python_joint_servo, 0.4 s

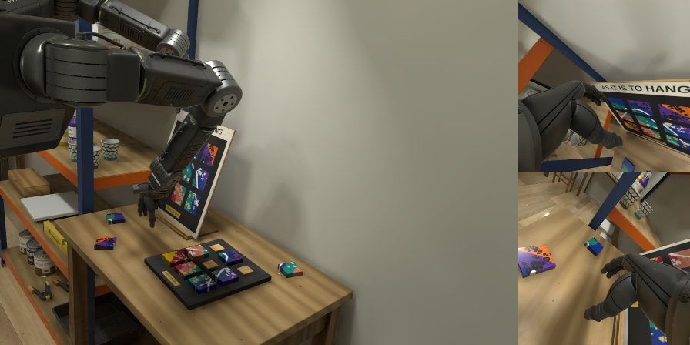R joints 89 14 -145 93 -5 -13 106, 454 -16 64, -1 -1 -100, 47 88 -1, 66, tips 13 0 105, 20 79 106, 5 79 105, -8 34 55, -18 33 50. L joints 116 3 -120 80 85 -76 105, 594 -1 373, 0 0 -100, -86 -50 0, 65, tips 12 0 105, 20 -78 105, 5 -78 105, -8 -34 55, -18 -33 50. Torso joints 875. Base. Camera -392 -788 607, 85 43 -31, 48 -87 11
right.servo_j([1.546, 0.237, -2.530, 1.626, -0.087, -0.224, 1.849])
right.gripper.move(0.066)
right.move_thumb(0.013, 0.000, 0.105)
right.move_index(0.020, 0.079, 0.106)
right.move_middle(0.005, 0.079, 0.105)
right.move_ring(-0.008, 0.034, 0.055)
right.move_little(-0.018, 0.033, 0.050)
left.servo_j([2.026, 0.049, -2.100, 1.388, 1.475, -1.324, 1.841])
left.gripper.move(0.065)
left.move_thumb(0.012, 0.000, 0.105)
left.move_index(0.020, -0.078, 0.105)
left.move_middle(0.005, -0.078, 0.105)
left.move_ring(-0.008, -0.034, 0.055)
left.move_little(-0.018, -0.033, 0.050)
torso.move(0.875)
base.move(0.000, 0.000, 0.000)

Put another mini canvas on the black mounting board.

right.servo_j([1.483, -0.094, -2.499, 1.350, 0.347, -0.233, 1.671])
left.servo_j([2.027, 0.050, -2.099, 1.389, 1.476, -1.324, 1.841])
left.move_ring(-0.008, -0.034, 0.054)
